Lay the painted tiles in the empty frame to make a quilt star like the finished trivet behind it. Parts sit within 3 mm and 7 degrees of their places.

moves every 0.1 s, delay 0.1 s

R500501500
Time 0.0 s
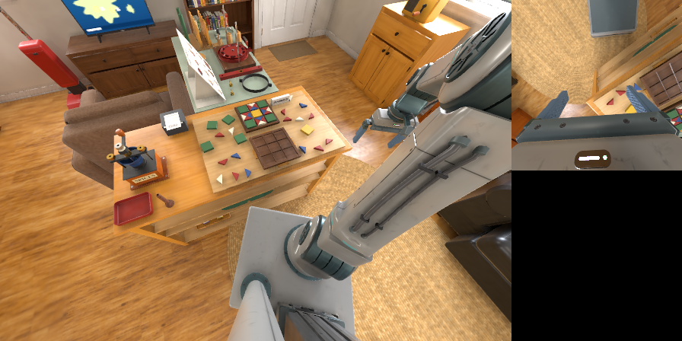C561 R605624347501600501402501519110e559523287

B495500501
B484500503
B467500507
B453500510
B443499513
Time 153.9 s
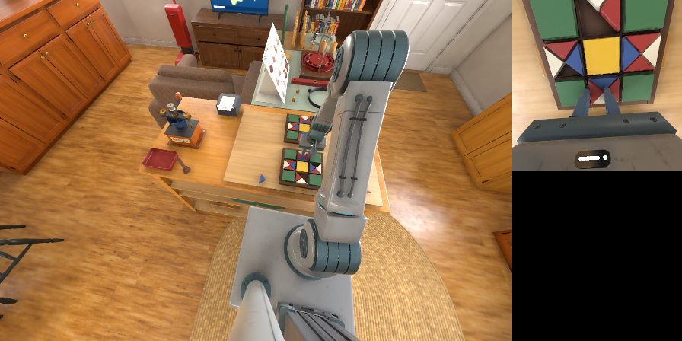C561 R564680372500600501402500517026e550548330

hold
hold
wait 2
R500495500
R501489500500501500508
R510486501500504500500
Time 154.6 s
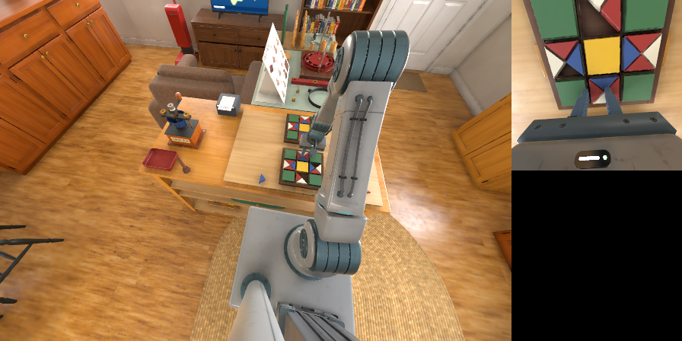C561 R564680372500600501402500517030e550547330

R522487501500509500500
R537490501500513500500
R546492501500514500500
R553495502500515500500
R555498502500515500500
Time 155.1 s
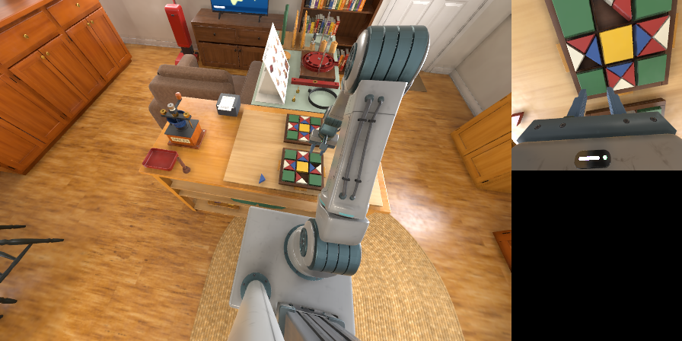C561 R577673373500600501405500533038e555545327

R556500502500515500500
R556501502500515500500
R556501502500515500500
R557502501500515500500
R557504502500514500500
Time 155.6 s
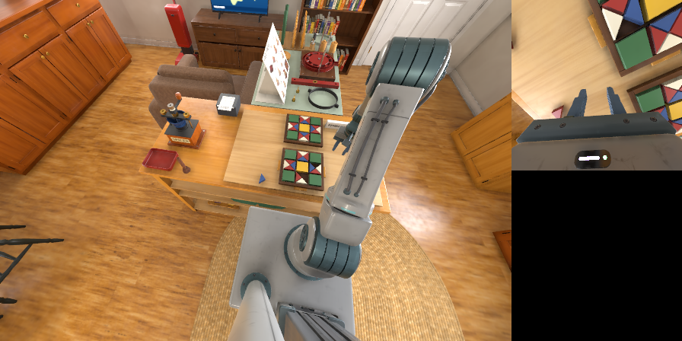C561 R605672373500600500417500556038e568550328

R556506502500514500500
R553509502500515500500
R548510501500515500500e520521506
R537511501500513500500
R525511501500511500500
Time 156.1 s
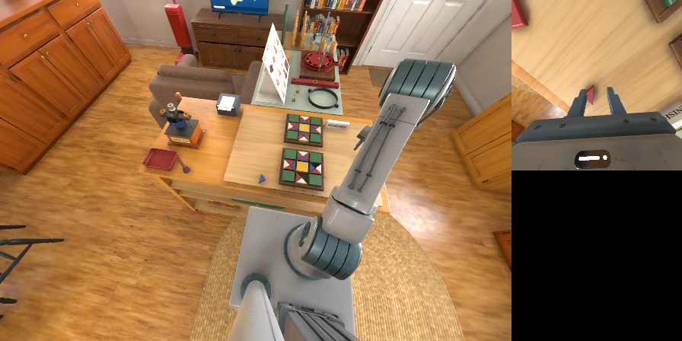C561 R632675374500600500434500575038e581561331

R512508501
R504504500
R500501500500500499500
hold
R500501500
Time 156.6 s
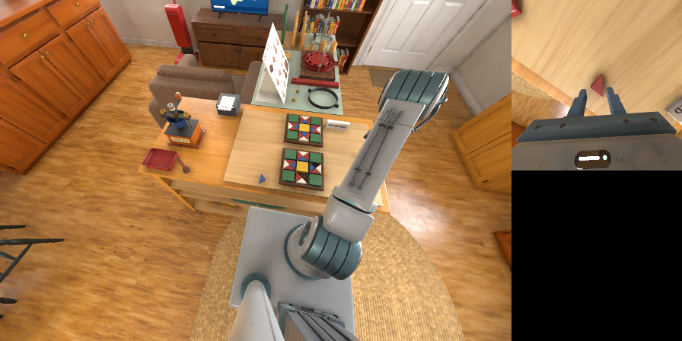C561 R638677374500600500442500581038e585566333

R500504500
R499511499
R499516499500501500500
R499516499
R500511500
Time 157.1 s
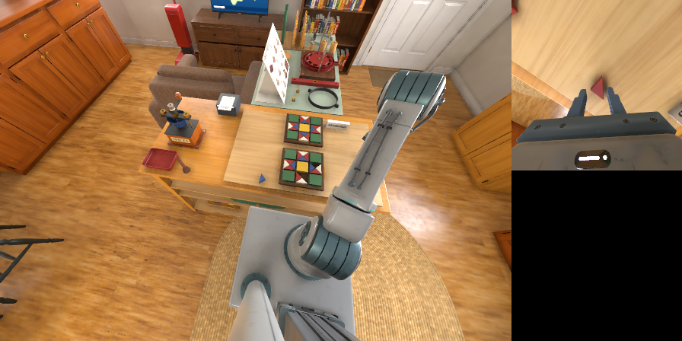C561 R638681374500600500442500581038e585567334

R500506500
hold
R500502500
R500502500500500500483
hold
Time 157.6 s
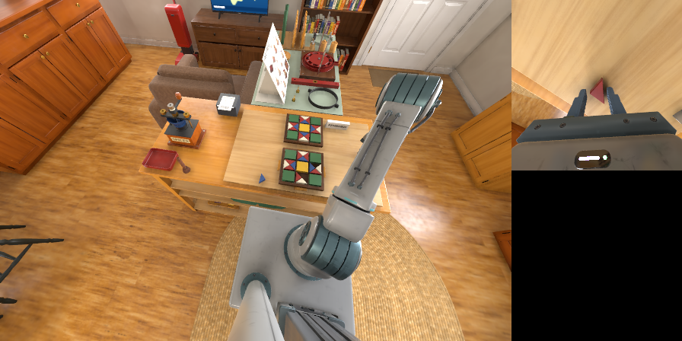C561 R638684374500600500442500582038e586569334

hold
hold
hold
R500501500500500500493
R500501500500500500504
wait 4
R500494500
R499487500500501500500
R489481497500505500500
R477480494500510500500
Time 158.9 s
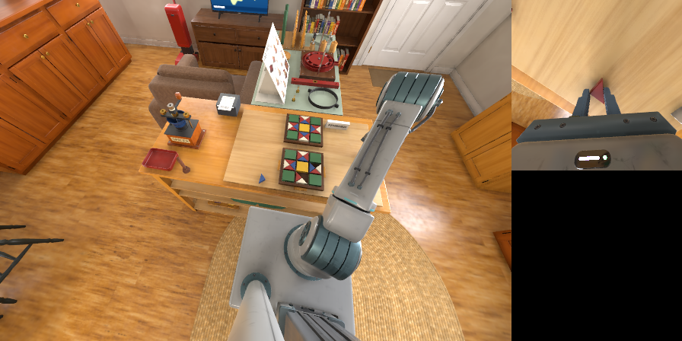C561 R638682374500600500443500582026e585567334

R463482492500515500500
R453486489500517500500
R446491487499517500500
R443495486499517500500
R443498486499518500500
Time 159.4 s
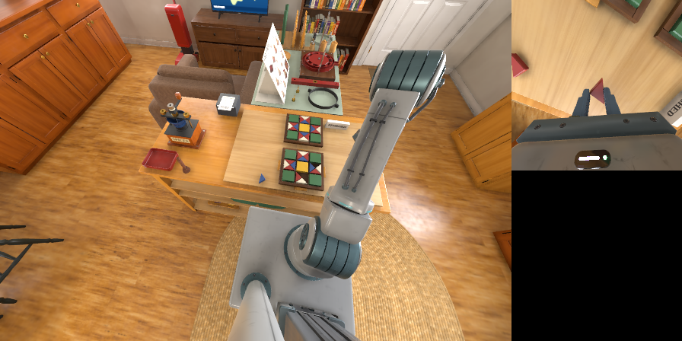C561 R619673369500600500464500593026e571554331

R443500486500518500500
R443502486500517500500
R443504486500517501500
R446506487499517501500
R451507488499517500500
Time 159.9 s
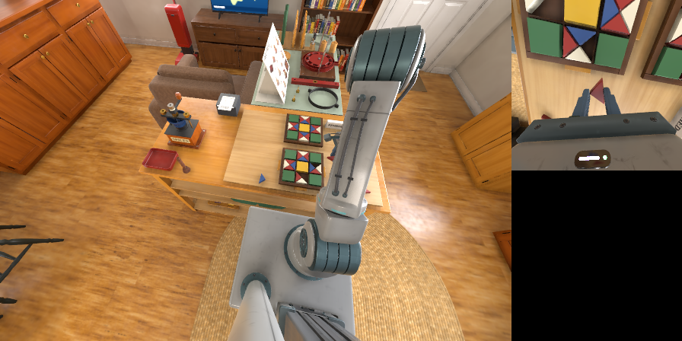C561 R594673363501600500490500600026e552545328

R462507490499516500500
R474507493500513500500
R488505497500508500500
hold
hold
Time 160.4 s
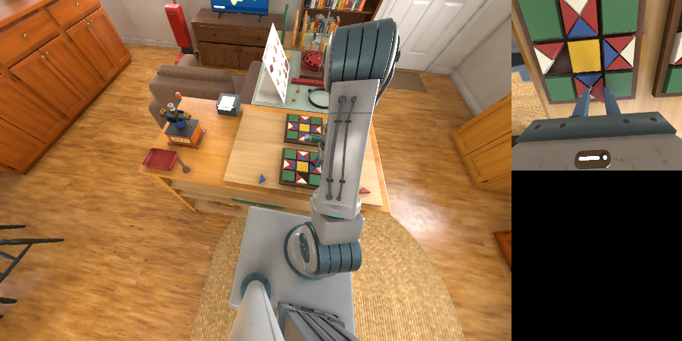C561 R574675359500600500517500599026e542544327

hold
R500505500501499501500
R499508499502499501500
R500510499
R501510500501500500500
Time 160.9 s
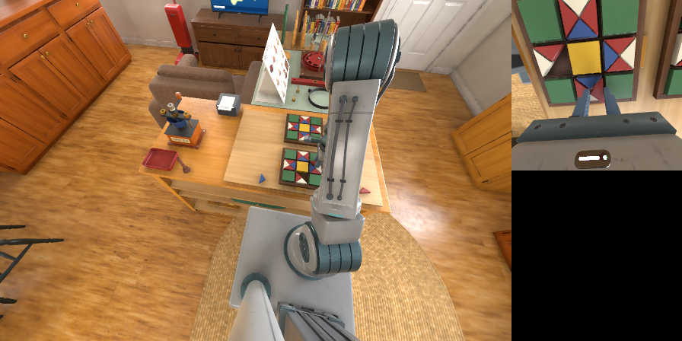C561 R574676359499600500517500598026e543544327

R500510501
R500508500
R500505500
hold
hold
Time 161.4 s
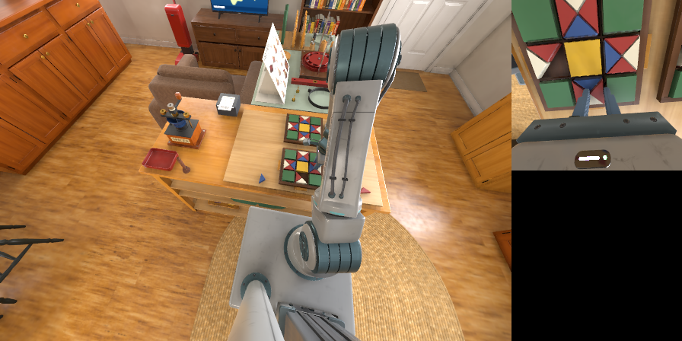C561 R573680358499600501517499598026e545546329

hold
R500501500500500500510
R500501500500500500504
hold
hold
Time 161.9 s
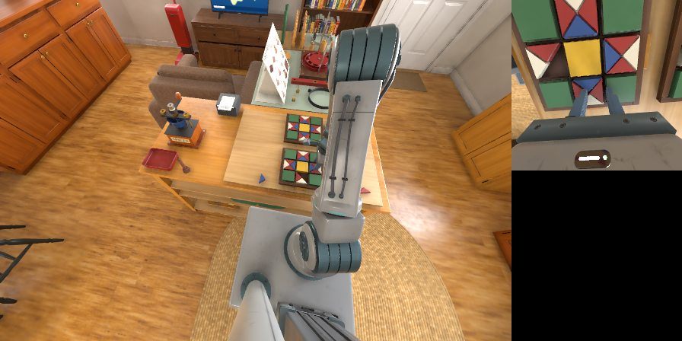C561 R574680359499600501517499598030e545546329

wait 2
R500495499
R502489499500500500508
R509486494500499500500
R519488489500497500500
R531490482500496500500
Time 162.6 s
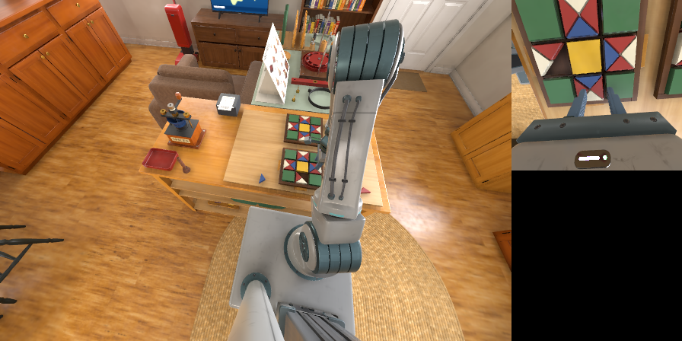C561 R575676358499600502517499599038e545544326

R538492477500495500500
R543495474499495500500
R546498473499495500500
R547500473500495500500
R547501473500495500500e527498490
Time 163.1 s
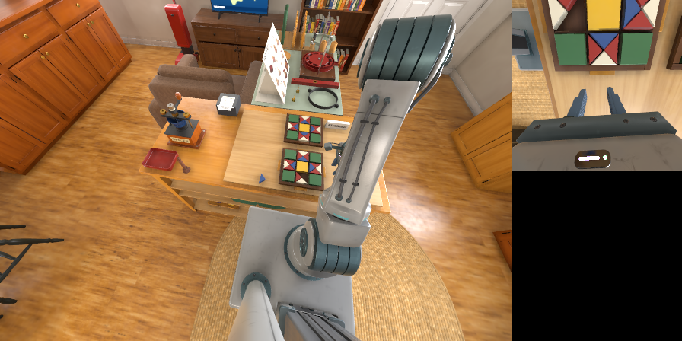C561 R593672347499600501509499600038e557540321

R547503473500495500500
R546506474499496499500
R544510474499496499500
R540512476500495500500
R530513482500495500500
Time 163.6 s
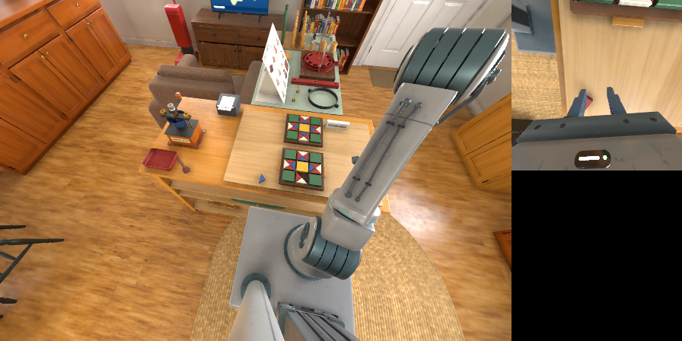C561 R616674333500600500501500600038e573543318

R521512487
R510508494500498499500
hold
hold
hold
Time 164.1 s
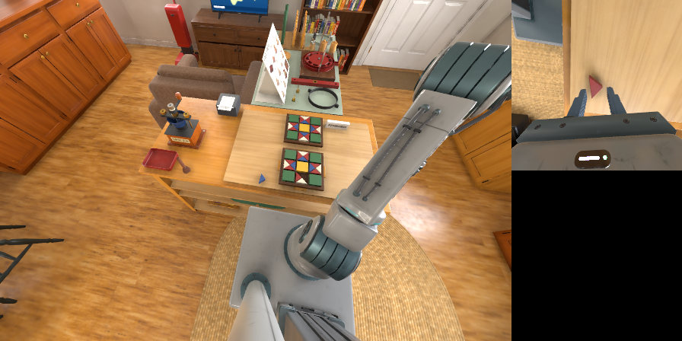C561 R626678327500600500495500600038e583546316

hold
R500507500
R500513500
R500516500
R500514500
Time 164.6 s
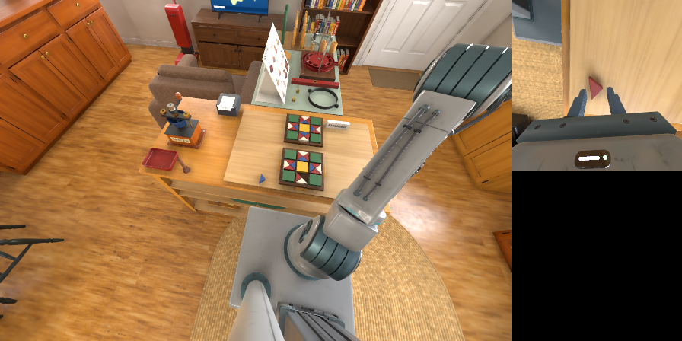C561 R626680327500600500496500600038e584547317

R499509499
R500505500
hold
hold
hold
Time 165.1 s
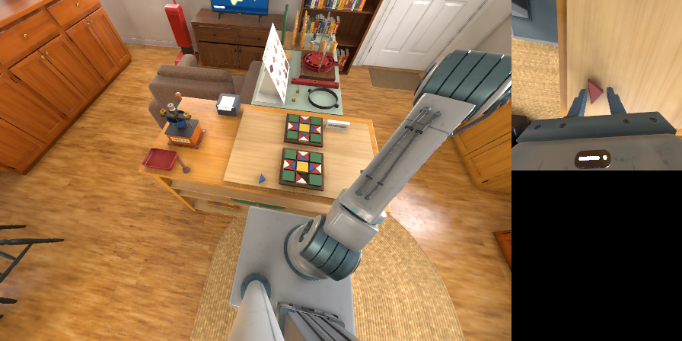C561 R626684327500600500496500600038e586550317

R500501499500500500483
hold
hold
hold
R500501500500500500493
R500501500500500500504
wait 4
R500495500
R499488501500499500500
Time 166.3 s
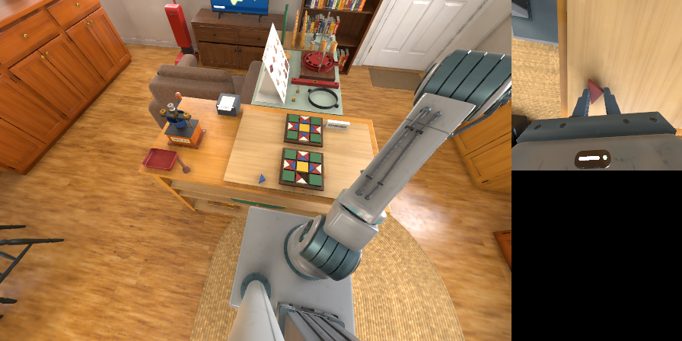C561 R626684327500600500496500600026e586549317

R492482502500494500500
R484480503500488500500
R475482505500483500500
R468486506500480501500
R464492507500479501500
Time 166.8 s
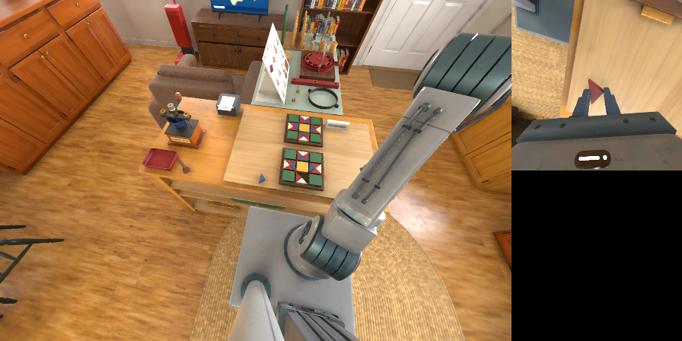C561 R619674329500600500478500598026e579542314

R462495508500479500500
R461498508500480500500
R461500508500480500500
R461502507500480501500
R461501508500480500500
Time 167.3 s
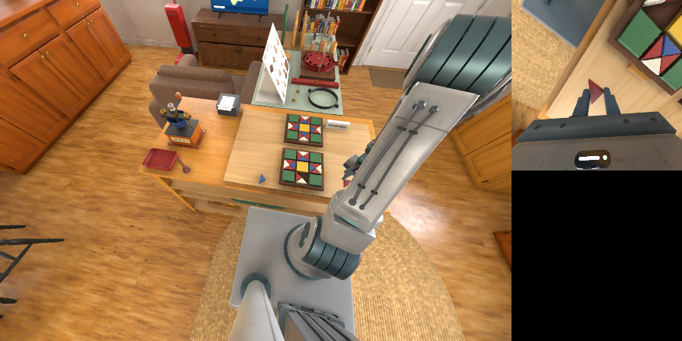C561 R600672333500600500445500584026e569537311

R461501508500479500500
R461501508500479500500
R461502508500479501500
R462502508500480500500
R461503508500480500500
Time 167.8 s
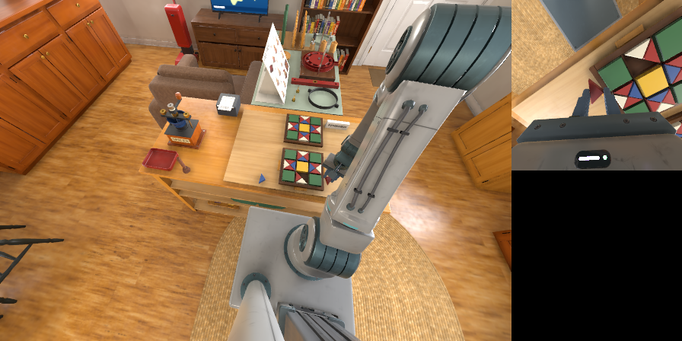C561 R580672337500600500419500559026e560534312

R462504508500480500500
R464505507500480501500
R467507507500480501500
R474508505500482500500
R482507504500485500500
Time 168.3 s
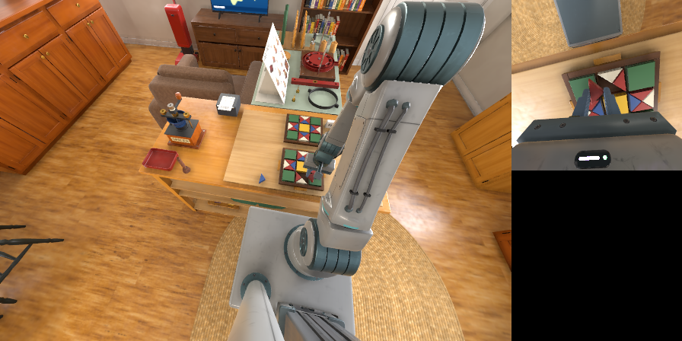C561 R562674341500600500404500528026e552534314

R491505502500491500500
hold
hold
hold
R500504500501500500500
R500508501
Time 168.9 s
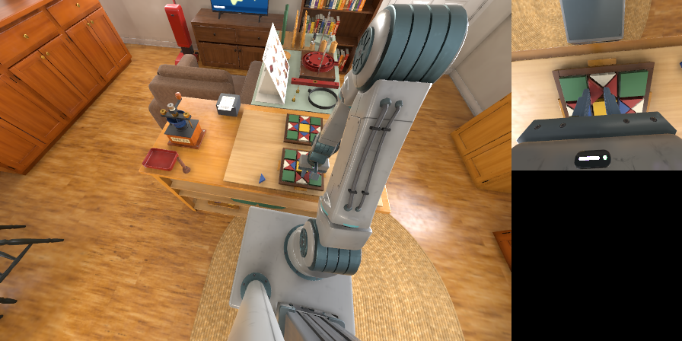C561 R559676342500600500402500517026e550536316

R500511500
R500511500
R500510500
R501508500
hold
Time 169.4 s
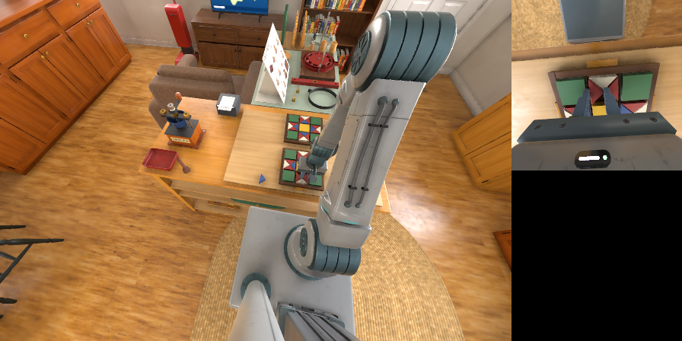C561 R558680342500600501402500517026e551538319

R500503500
hold
hold
hold
R500501500500500500510
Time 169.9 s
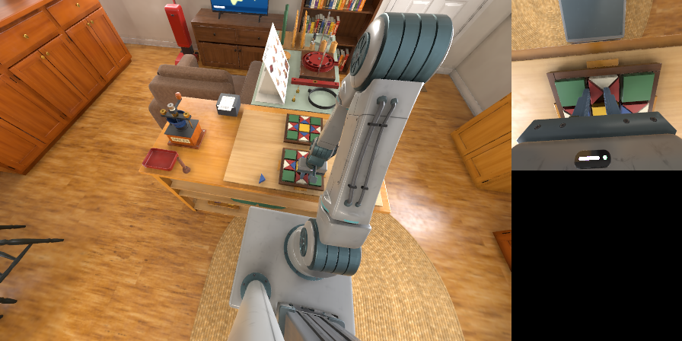C561 R558681342500600501402500517026e552539320

R500501500500500500504
hold
hold
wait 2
R500495500
R499489500500500500508
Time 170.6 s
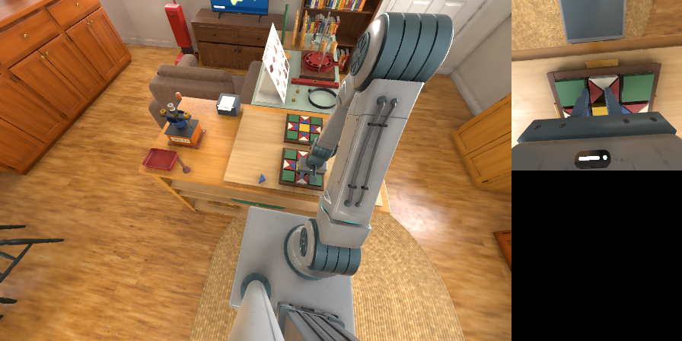C561 R558681342500600501402500517030e552539320

R490486500500501500500
R479487500
R465490501500502500500
R456492501500502500500
R450495500499502500500
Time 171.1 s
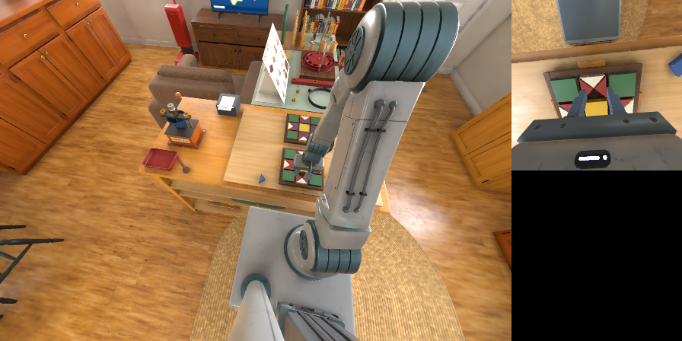C561 R551674342500600501402500519038e544534314

R447497500499502500500
R446502501500503500500
R446506501
R449509501500502500500
R454511501500502500500
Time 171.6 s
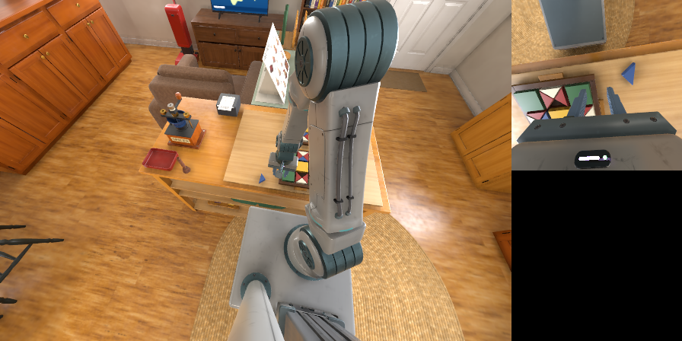C561 R525673342500600501403500523038e525534312

R465512501500502500500
R476512501500502500500
R488508501
hold
R500502500500500501500
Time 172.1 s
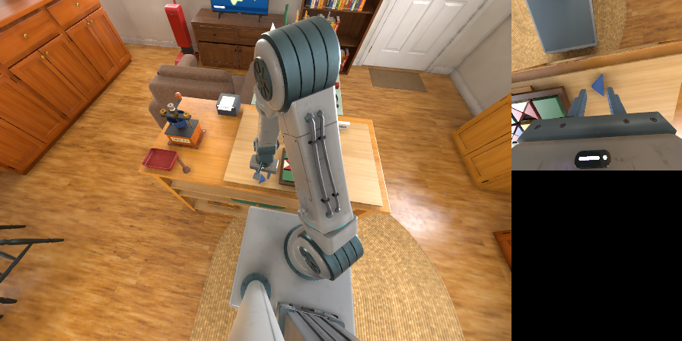C561 R509678343501600500403501526038e513539313

hold
hold
hold
R500507500
R500513500
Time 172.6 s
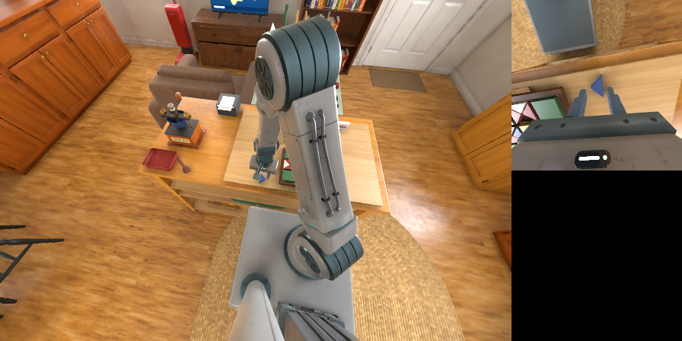C561 R508678343500600500403500526038e514539313

R500516500
R500514500
R500509500
R500505501
hold
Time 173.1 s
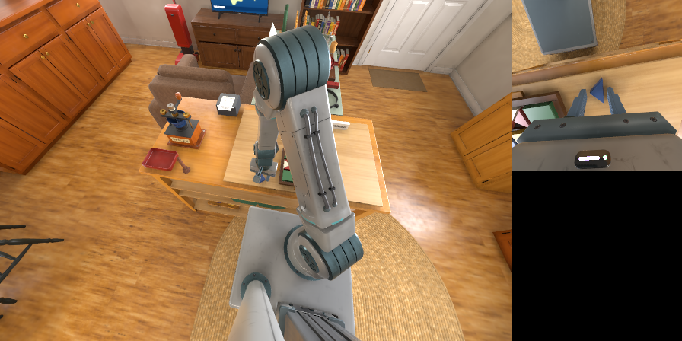C561 R508684343500600500403500526038e513543318

R501502500
R501502499500499500483
hold
R500501500
hold
R500501500500500500493
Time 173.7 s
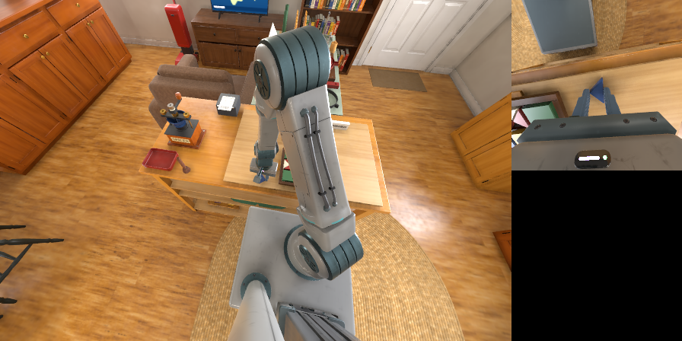C561 R508684343500600500403500525026e513543319

R500501500500500500504
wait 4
R500495500
R501488500500502500500
R505481500501507500500
R510480500500512500500
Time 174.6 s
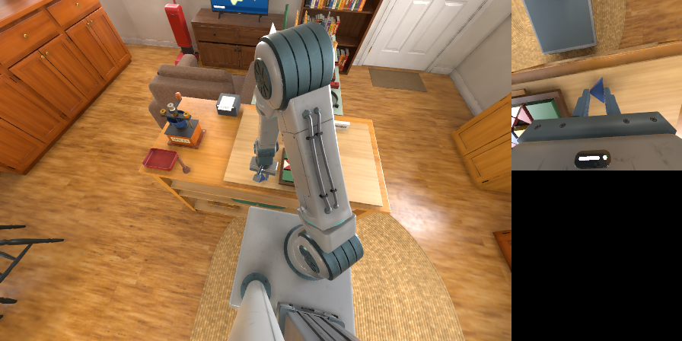C561 R508681343500600500403500526026e514541316

R516482501500517500500
R520487502500520500500
R523492502500521500500
R524495502500520500500
R525498502500520499500
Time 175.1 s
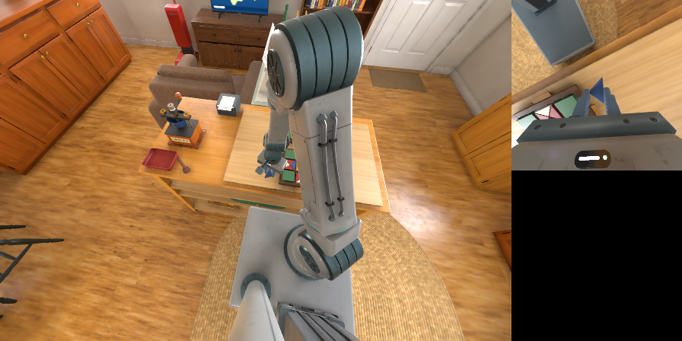C561 R518673343500600500417499555026e518535310

R525500502500520499500
R525502501500520500500e505497497
R525502502500520500500e506497498
R524502502500520500500
R525501502500520500500
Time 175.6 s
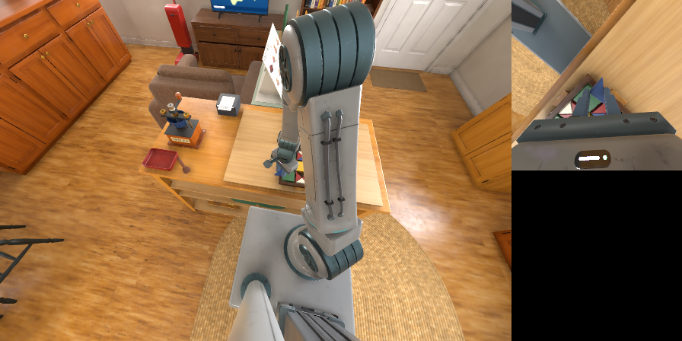C561 R530672344500600500440500580026e521535311

R525502501500520500500
R525501501500521500500
R524502502499520500500
R525502502499520500500
R525503502500520499500
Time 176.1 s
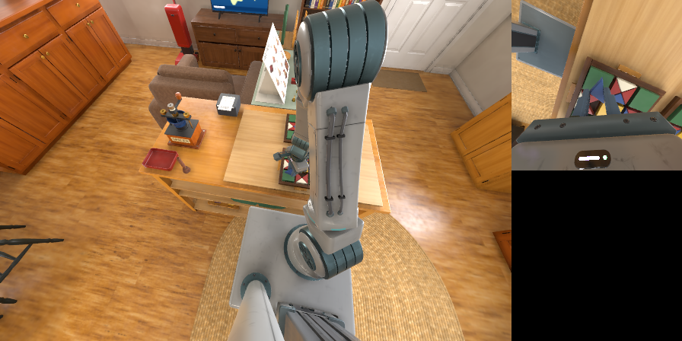C561 R542672345500600500472500596026e526535313

R524504502500521499500
R523506502500520500500
R522508502500520500500
R517508501500518500500
R511508500500515500500
